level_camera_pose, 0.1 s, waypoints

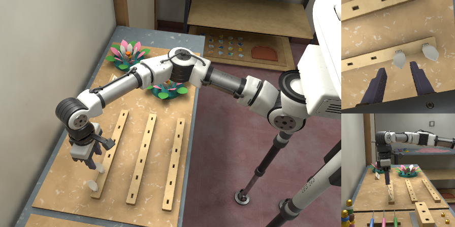R -209 747 426, 7 100 0, -18 1 -98, 42. Base. Camera 1652, 3 77 64, 100 -4 0
R448687356507600500482501402042 B500500500

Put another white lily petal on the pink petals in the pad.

R447689355506600500483501401042
